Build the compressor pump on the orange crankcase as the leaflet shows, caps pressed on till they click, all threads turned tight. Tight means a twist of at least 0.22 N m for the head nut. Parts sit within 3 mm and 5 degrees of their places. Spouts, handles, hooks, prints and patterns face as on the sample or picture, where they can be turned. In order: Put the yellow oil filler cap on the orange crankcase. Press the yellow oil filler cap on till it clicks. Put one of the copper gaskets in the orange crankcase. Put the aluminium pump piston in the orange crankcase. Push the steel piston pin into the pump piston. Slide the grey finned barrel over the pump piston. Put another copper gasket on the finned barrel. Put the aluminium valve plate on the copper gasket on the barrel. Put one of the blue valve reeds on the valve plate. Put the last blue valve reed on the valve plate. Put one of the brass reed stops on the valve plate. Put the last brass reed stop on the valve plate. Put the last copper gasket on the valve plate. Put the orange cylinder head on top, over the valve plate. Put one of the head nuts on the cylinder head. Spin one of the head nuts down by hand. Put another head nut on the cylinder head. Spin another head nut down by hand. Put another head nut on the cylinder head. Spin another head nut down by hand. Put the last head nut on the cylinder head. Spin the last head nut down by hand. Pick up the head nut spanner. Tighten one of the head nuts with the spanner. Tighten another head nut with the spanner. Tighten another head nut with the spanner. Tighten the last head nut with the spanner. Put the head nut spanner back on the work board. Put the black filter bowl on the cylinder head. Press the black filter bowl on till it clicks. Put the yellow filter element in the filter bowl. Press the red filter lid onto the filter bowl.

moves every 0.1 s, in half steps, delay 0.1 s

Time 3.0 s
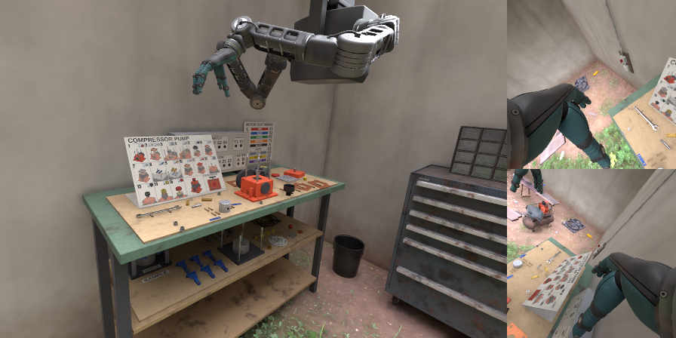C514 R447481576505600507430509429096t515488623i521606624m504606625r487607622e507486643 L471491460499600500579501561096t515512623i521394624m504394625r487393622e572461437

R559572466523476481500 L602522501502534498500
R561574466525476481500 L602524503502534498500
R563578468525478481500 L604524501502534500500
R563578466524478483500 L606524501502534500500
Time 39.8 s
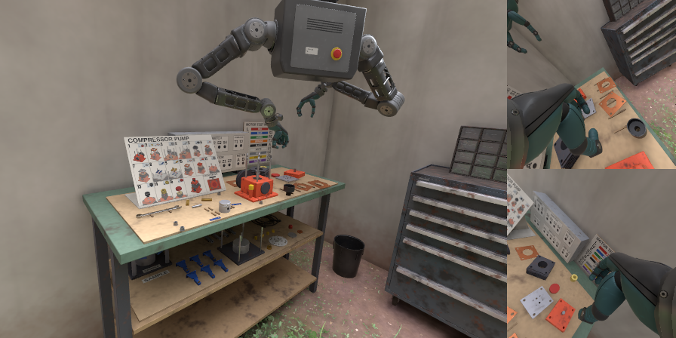C514 R580506631501600500412501548060t515509624i521584626m504585625r488585622e673485575 L537551558499600501427500431019t516477607i517429608m506457574r490460566e435480516

L547572549498560498500
L545574549498562498500
L545574547498562500500
L545576547498560500500
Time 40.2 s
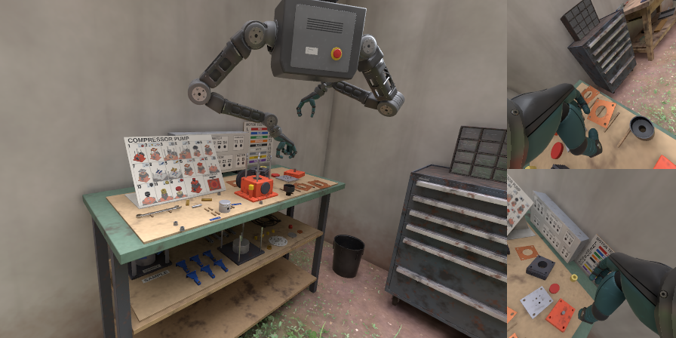C514 R580506631501600500412501548060t515509624i521584626m504585625r488585622e673485575 L547565569499600500405499468019t516477607i517429608m506457574r490460566e441488539

L545576547498560500500
L543576545498558500500
L541572545498556500500
L537570543498552500500
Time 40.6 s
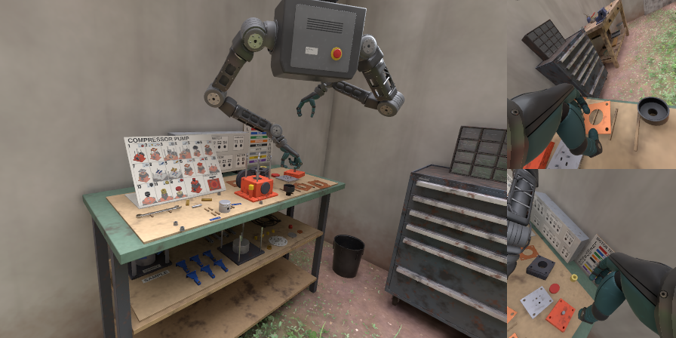C514 R580506631501600500412501548060t515509624i521584626m504585625r488585622e673485575 L556580578499600499400499510019t516477607i517429608m506457574r490460566e456488569

L537566543498550500500
L533556531498542500500
L526538519498528498500
L512522510500516500500
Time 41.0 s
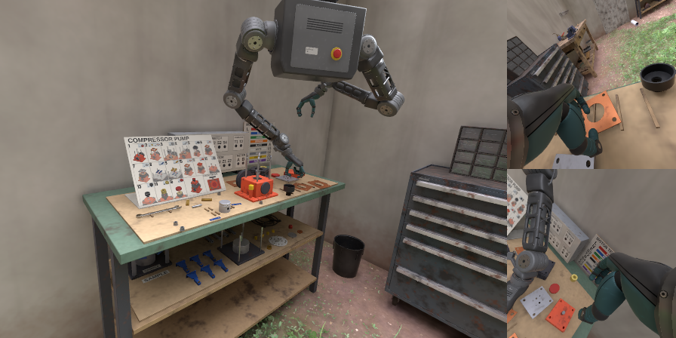C514 R580506631501600500412501548060t515509624i521584626m504585625r488585622e673485575 L564594587499600498410499543019t516477607i517429608m506457574r490460566e478489582

hold
hold
hold
hold
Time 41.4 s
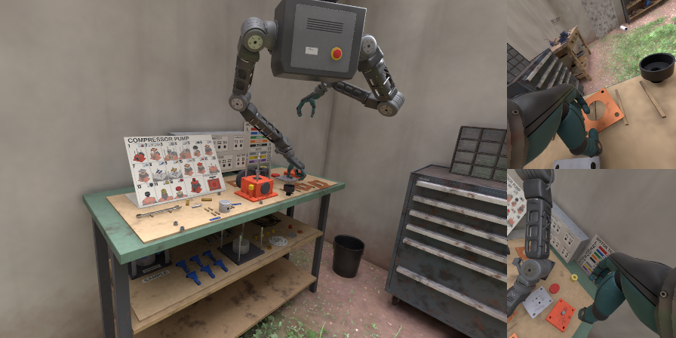C514 R580506631501600500412501548060t515509624i521584626m504585625r488585622e673485575 L566596588499600498413500549019t516477607i517429608m506457574r490460566e482491581

L498510494
L496520486
L496528482
L496530486
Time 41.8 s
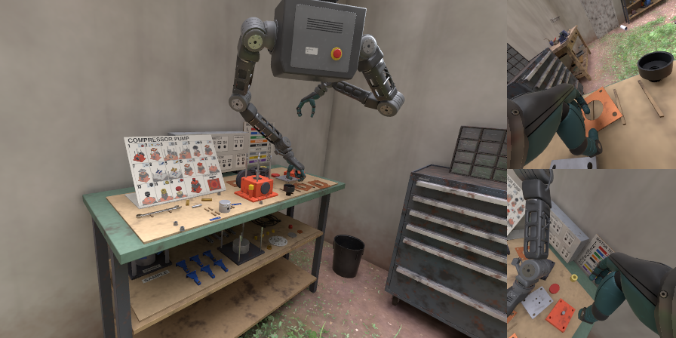C514 R580506631501600500412501548060t515509624i521584626m504585625r488585622e673485575 L565598587498600498413499549019t516477607i517429608m506457574r490460566e483492580

L498532494
L500528496500498498500
L500516498
L500506500500500500500
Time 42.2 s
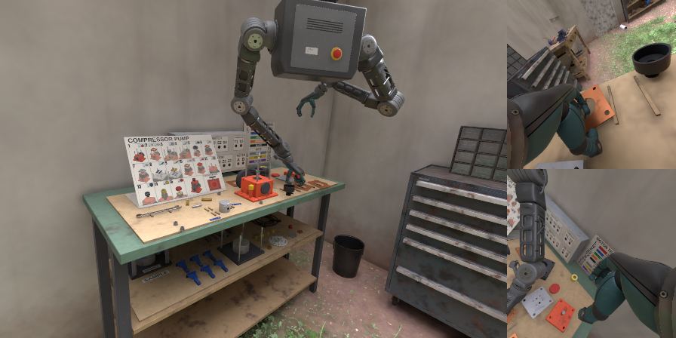C514 R580506631501600500412501548060t515509624i521584626m504585625r488585622e673485575 L565604585499600498413500549019t516477607i517429608m506457574r490460566e486495576

hold
L502500500
Lt501495500i501505500
hold
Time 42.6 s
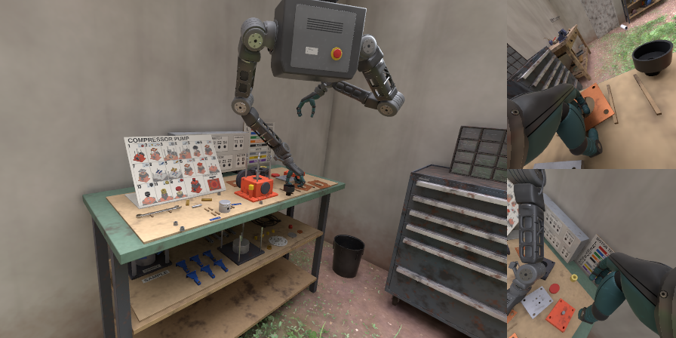C514 R580506631501600500412501548060t515509624i521584626m504585625r488585622e673485575 L565605585499600498413500549019t516477607i517429608m506457574r490460566e486495576

Li501505500
Li500505500
Lt500499500i500505500
Lt500501499i500502499
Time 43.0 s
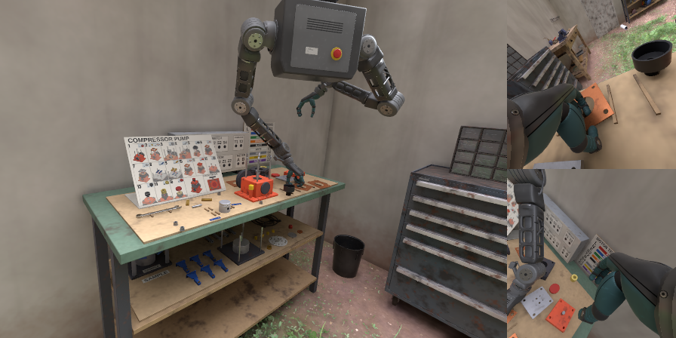C514 R580506631501600500412501548060t515509624i521584626m504585625r488585622e673485575 L565605584499600498413500549012t517473607i518435608m506457574r490460566e486495576

Lt500496498i501505497m500500498r500500498
Lt501490496i502509495m500500497r500500497
Lt501489496i502510495m500500497
Lt501489496i502511495m500500497r500500497
Lt501492498i501508498m500500497r500500497
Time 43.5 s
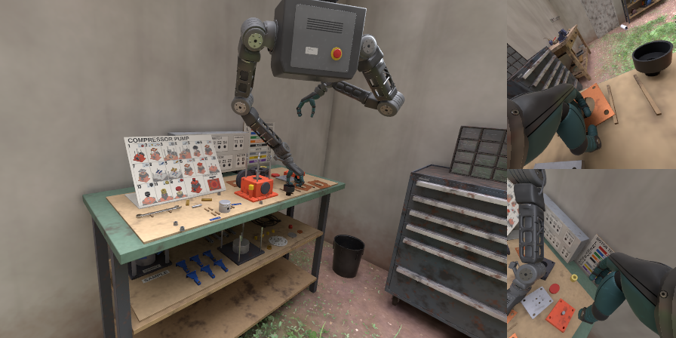C514 R580506631501600500412501548060t515509624i521584626m504585625r488585622e673485575 L565605585499600498413500549009t517471606i518438607m506457571r490460563e486495576

Lt500496499i500505499m500500497
Lt500498499i500504499m500500497r500499498
hold
Lm500499501r500499500
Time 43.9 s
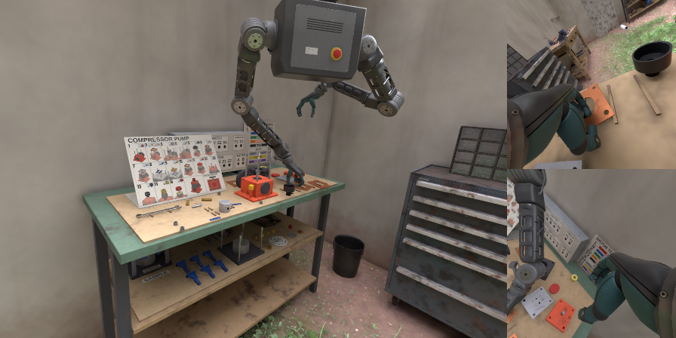C514 R580506631501600500412501548060t515509624i521584626m504585625r488585622e673485575 L565605585499600498413500549008t517470606i518437607m506457567r490459560e486495576

L498496500
L498486498
L500472500
L500462500r500501501e475478525
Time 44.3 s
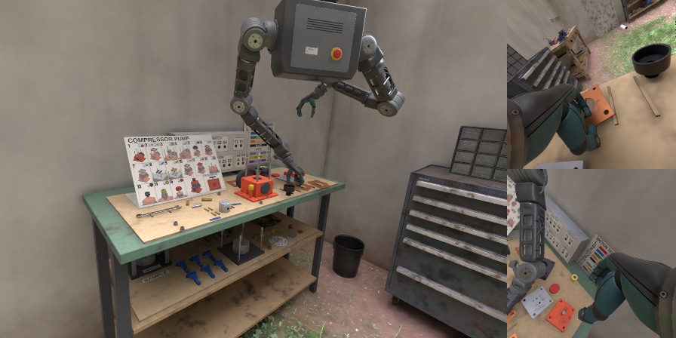C514 R580506631501600500412501548060t515509624i521584626m504585625r488585622e673485575 L565603584499600498413500549008t517470606i518437608m506456569r490458560e485495576

L500454500
L500450500
L500458500
L500472500
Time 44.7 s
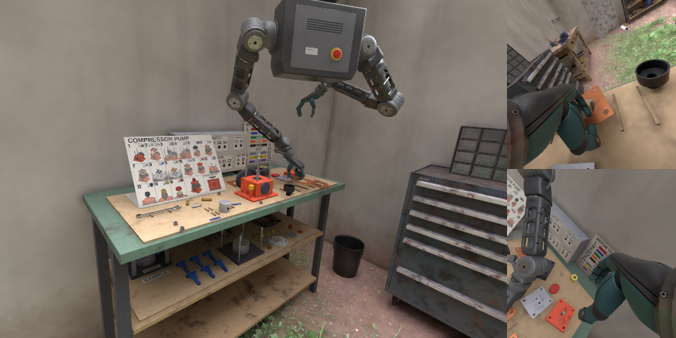C514 R580506631501600500412501548060t515509624i521584626m504585625r488585622e673485575 L565593585499600499413500549008t517470606i518437608m506456569r490459561e478489582

L500488500
hold
hold
hold
L498496498
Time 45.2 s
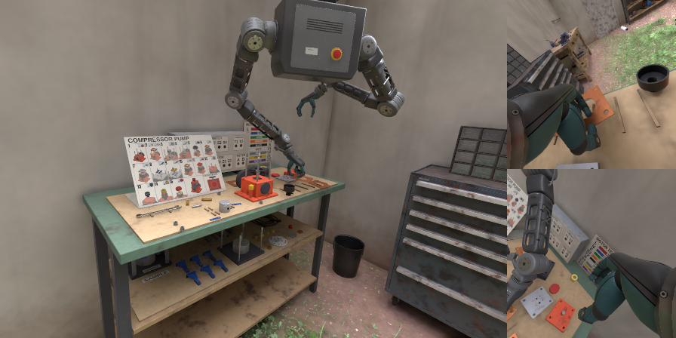C514 R580506631501600500412501548060t515509624i521584626m504585625r488585622e673485575 L565592585499600499413500549008t517470606i518437608m506456569r490459561e478488583

L496492498
L490486496500502500500
L486480492
L478472487500504498500
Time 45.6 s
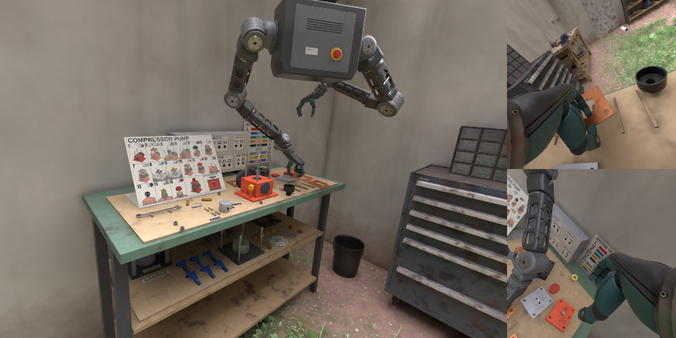C514 R580506631501600500412501548060t515509624i521584626m504585625r488585622e673485575 L564590584499600499413500549008t517470606i518437608m506456569r490459561e476487583

L472468485
L466460483498504498500t501500500m500501501e458470509
L465454479498506500500e454466509
L459446477498506500500e448464505
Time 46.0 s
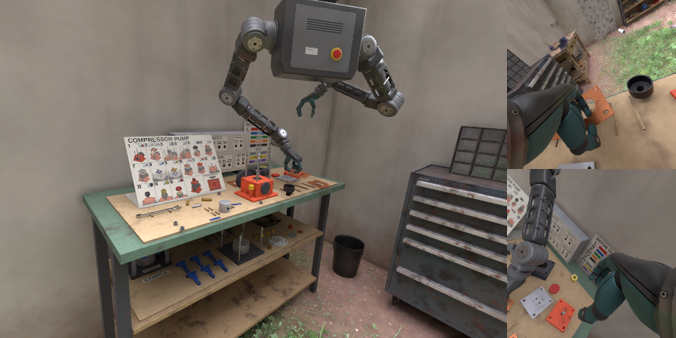C514 R580506631501600500412501548060t515509624i521584626m504585625r488585622e673485575 L558583581500600499414501552008t517470606i518437608m506456569r490459561e466481585

L457444473498506498500e444464499
L455444473498506498500
L455446473500508498500
L455446471498508500500
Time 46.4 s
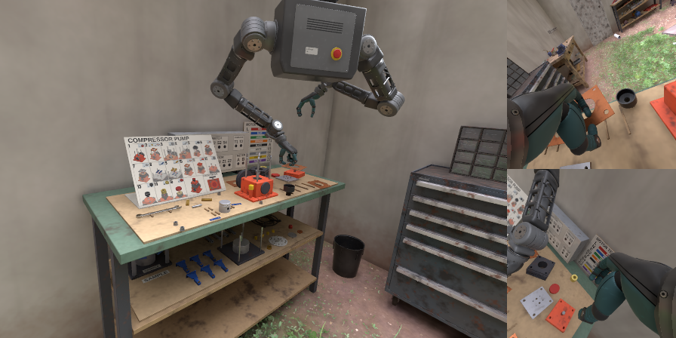C514 R580506631501600500412501548060t515509624i521584626m504585625r488585622e673485575 L549571576501600498417501555008t518470606i518437608m506457570r490459561e455473584

L453446471498508500500
L451446473498506498500
L451446471498506498500
L453448471498508498500t500499500i501505497
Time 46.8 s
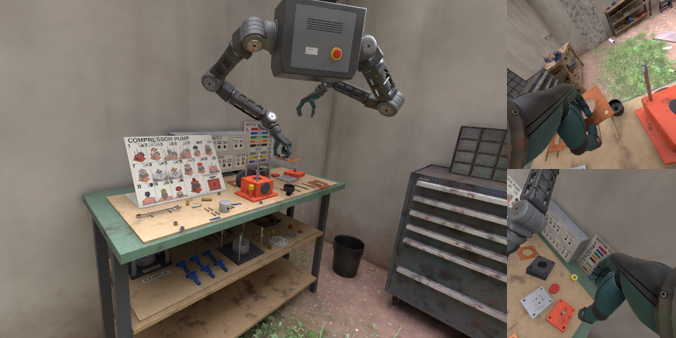C514 R580506631501600500412501548060t515509624i521584626m504585625r488585622e673485575 L539560570501600498420502559008t518470606i518437608m506457570r490459561e443466580

L453448471498508498500
L451450469498508498500e453456471
L449452469498508500500
L449460469498508498500
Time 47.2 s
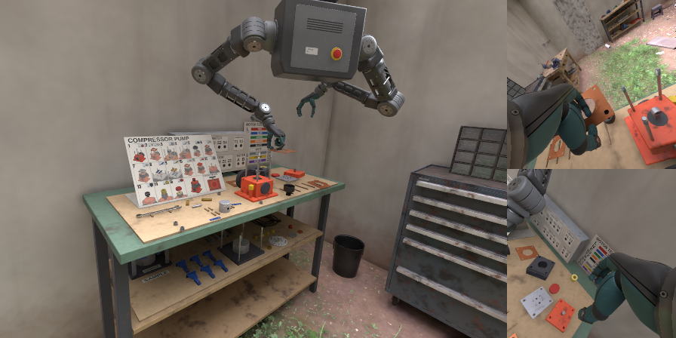C514 R580506631501600500412501548060t515509624i521584626m504585625r488585622e673485575 L530551565502600497423503563008t518470607i518437608m506457570r490459561e436459575

L445468467496508498500
L443482462496508498500e458480435
L441494464498508498500e464488429
L445508463498508498500e470494431
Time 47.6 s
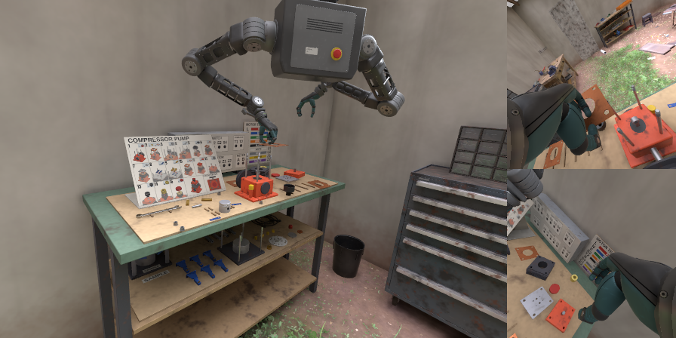C514 R580506631501600500412501548060t515509624i521584626m504585625r488585622e673485575 L518545557503600496427505568008t517470607i518437608m506457570r490459561e424452561

L447516469498508500500e478500435
L457520473498508500500e485502450
L463522477498506500500
L470522483500504498500
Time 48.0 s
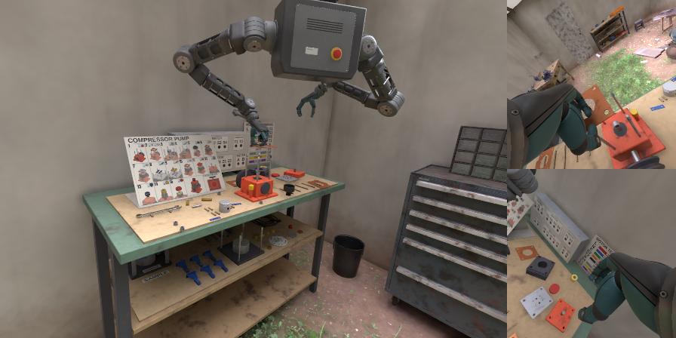C514 R580506631501600500412501548060t515509624i521584626m504585625r488585622e673485575 L507548550503600494431506572008t517470607i518437608m506457570r490459561e421452550

L478518487500504498500
L486512492
L490506496
L496502498
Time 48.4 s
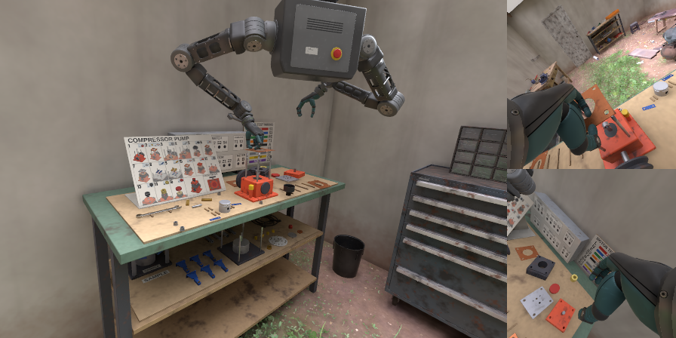C514 R580506631501600500412501548060t515509624i521584626m504585625r488585622e673485575 L503551548504600494433507574008t517470607i518437608m506457570r490459561e420451548

hold
hold
hold
L500504498504502504500
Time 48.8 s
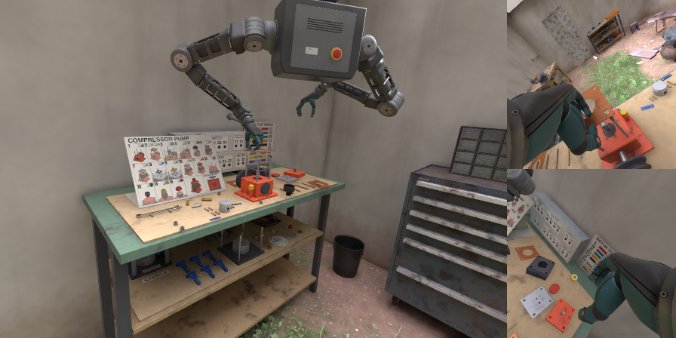C514 R580506631501600500412501548060t515509624i521584626m504585625r488585622e673485575 L503552548504600494433507574008t517470607i518437608m506457570r490459561e420451548

L502510498506504506500
L504512498506502504500e502514494
L502510500e502514490
L500508498e500508492
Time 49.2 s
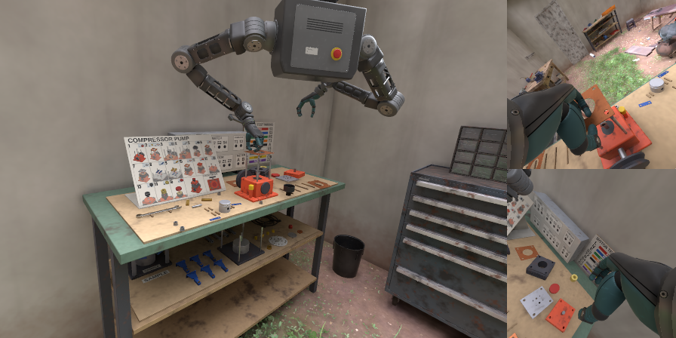C514 R580506631501600500412501548060t515509624i521584626m504585625r488585622e673485575 L503554547501600498433502575008t517470607i518437608m506457570r490459561e421454547

L500508502
L500508500
L500508500
L500512500
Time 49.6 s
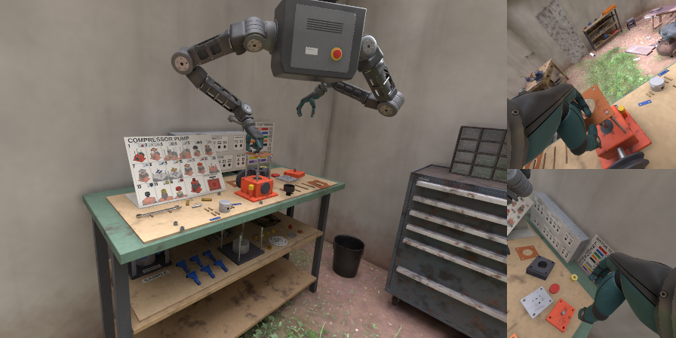C514 R580506631501600500412501548060t515509624i521584626m504585625r488585622e673485575 L503556548501600498433502575008t517470607i518437608m506457570r490459561e421455548

L500516500
hold
hold
hold
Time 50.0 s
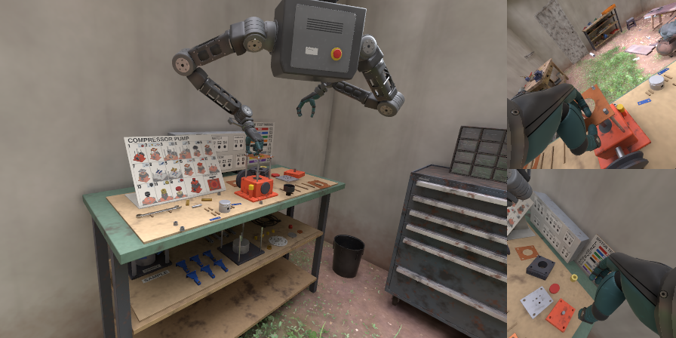C514 R580506631501600500412501548060t515509624i521584626m504585625r488585622e673485575 L503558548501600498433502575008t517470607i518437608m506457570r490459561e422456548

L500512500
L500526500
L500534500502500500500
L500532500
L500532500
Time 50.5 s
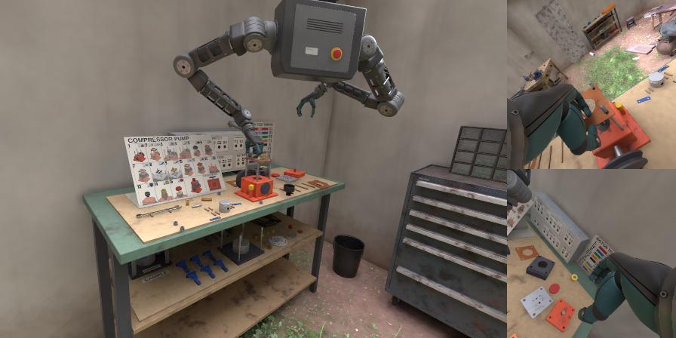C514 R580506631501600500412501548060t515509624i521584626m504585625r488585622e673485575 L503562548501600498433502575008t517470607i518437608m506457570r490459561e423458549

L500532500
L500530500
L500530500502500500500
L500526502
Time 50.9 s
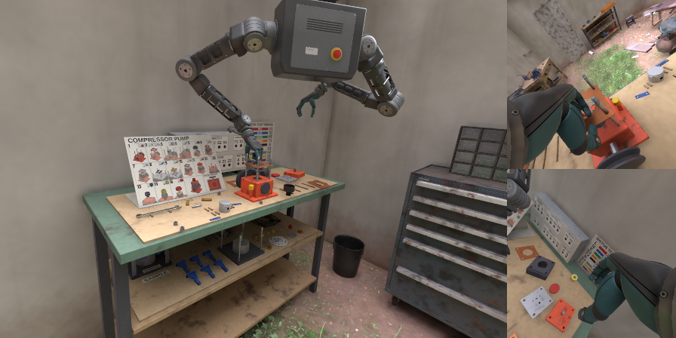C514 R580506631501600500412501548060t515509624i521584626m504585625r488585622e673485575 L503569547501600499434502575008t517470607i518437608m506457570r490459561e425462551

L500520500
L500512500
hold
hold
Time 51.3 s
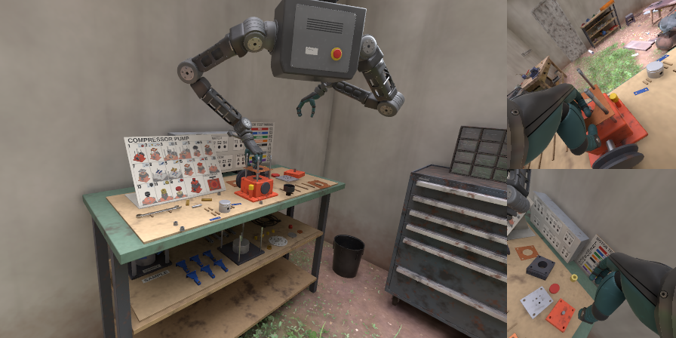C514 R580506631501600500412501548060t515509624i521584626m504585625r488585622e673485575 L503573548501600500433501575008t517470607i518437608m506457570r490459561e426464552

hold
Lt499500500i501503499
Lt501500500i500501500
Lt500502500i500498500
Lt500505501i499495499
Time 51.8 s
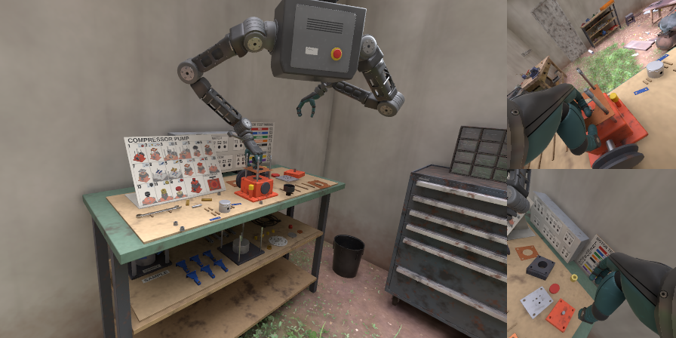C514 R580506631501600500412501548060t515509624i521584626m504585625r488585622e673485575 L503573548501600500433501575008t517470607i518437609m506457570r490459561e426464552

Lt499508501i499493499m500500501r500500501
Lt499505500i499494499m500500503r500500503
Lt500501499i500497500m500500503r500500503
Lt500499499m500500503r500500503
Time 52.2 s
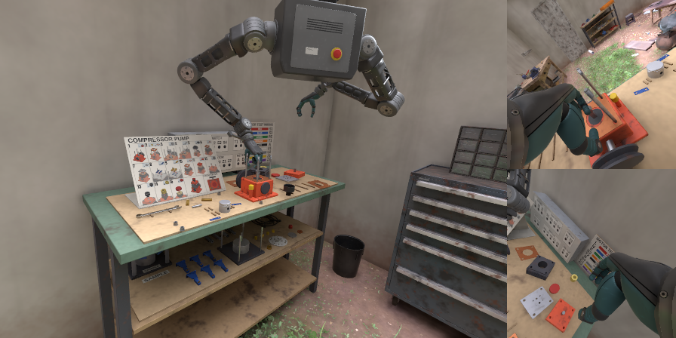C514 R580506631501600500412501548060t515509624i521584626m504585625r488585622e673485575 L503573548501600500433501575019t517477607i517430608m506457572r490459563e426464552

L498494500
L498480500
L500460500
L502440500
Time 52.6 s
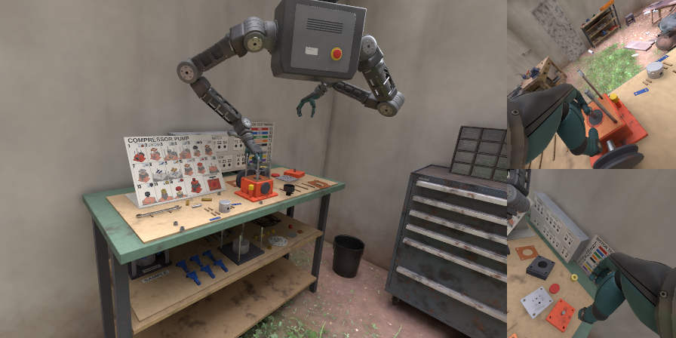C514 R580506631501600500412501548060t515509624i521584626m504585625r488585622e673485575 L503571548501600500433501575018t517477606i517429608m506457574r490459565e425462551

L500428500e478458485
L500424500e478458481
L500428500
L500436498
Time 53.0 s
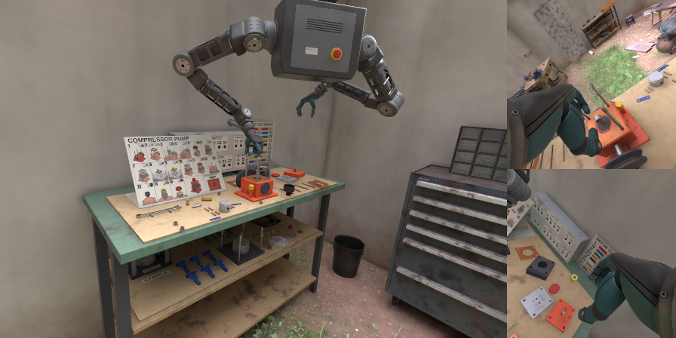C514 R580506631501600500412501548060t515509624i521584626m504585625r488585622e673485575 L503558548501600500433501575018t517477606i517429608m506457574r490459565e422456548

L500450500
L500468500
L500482500
hold
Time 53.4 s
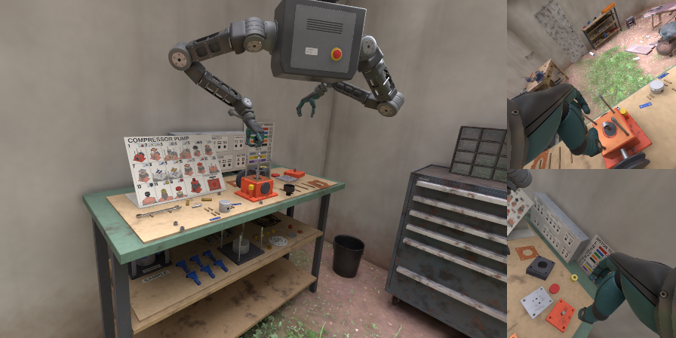C514 R580506631501600500412501548060t515509624i521584626m504585625r488585622e673485575 L503547548501600500433501575018t517477606i517429608m506457574r490459565e419451543

hold
hold
Lt500500501i500499502m500500501
Lt501505508i500492510m499499512
Lt501518516i501479516m498486534
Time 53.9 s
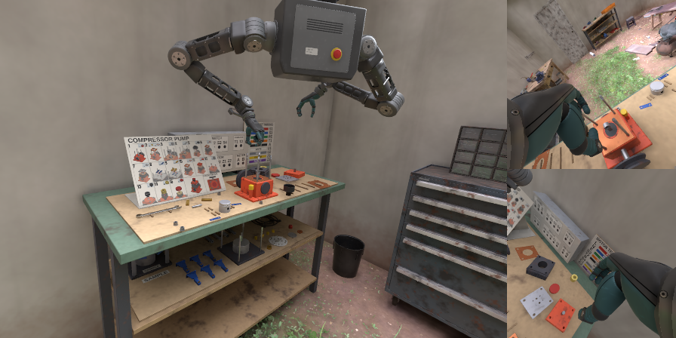C514 R580506631501600500412501548060t515509624i521584626m504585625r488585622e673485575 L503546548501600500433501575018t517477607i517429608m506457574r490459565e419450543

Lt500529515i504472513m499456547
Lt500529507i505476505m501442536
Lt498518501i506488500m502452515
Lt498508499i503495499m501475501
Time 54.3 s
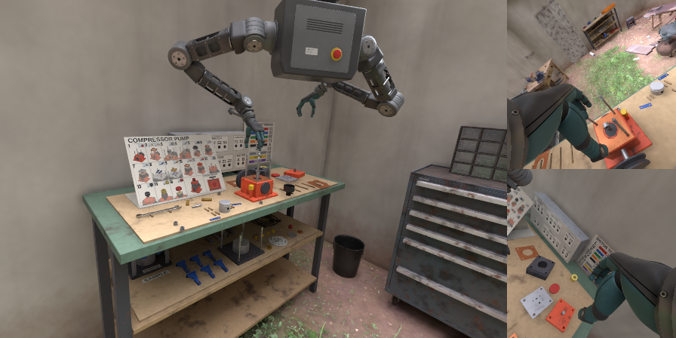C514 R580506631501600500412501548060t515509624i521584626m504585625r488585622e673485575 L503547548501600500433501575080t517504624i520399625m505418624r490459565e419450543

Li502498500m500492500
Lt499501500
hold
B497504502
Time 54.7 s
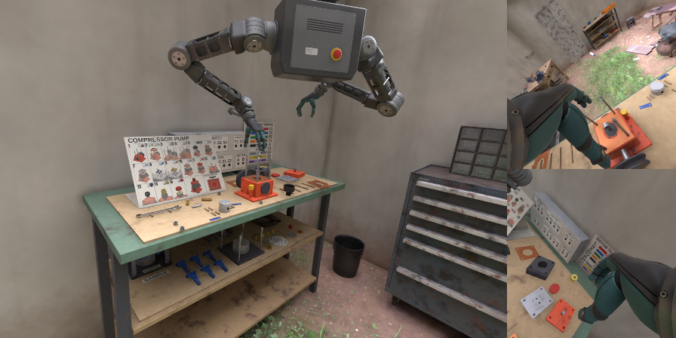C514 R580506631501600500412501548060t515509624i521584626m504585625r488585622e673485575 L503547548501600500433501575096t515512623i524394624m506394626r490459565e419450543

B493512506
B487522510
B482531513
B478539516
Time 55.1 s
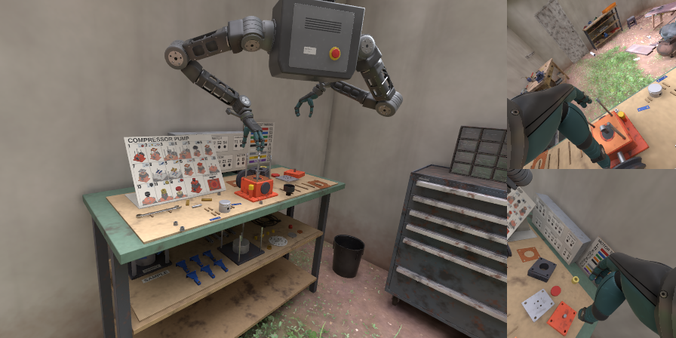C514 R573506627501600500411501546060t515509624i521584626m504585625r488585622e666485572 L498547542501600500432501573096t515512623i524394624m506394626r490459565e412450534

B474546520
B471552523
B470557525
B469561526
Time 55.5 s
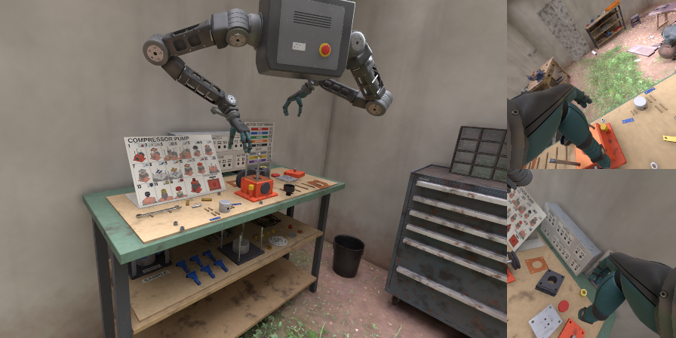C514 R555506615501600500409501542060t515509624i521584626m504585625r488585622e651485566 L483547526501600500429501570096t515512623i524394624m506394626r490459565e400450516

L500500500 B468564527
B469567527
B471567527
B473565527
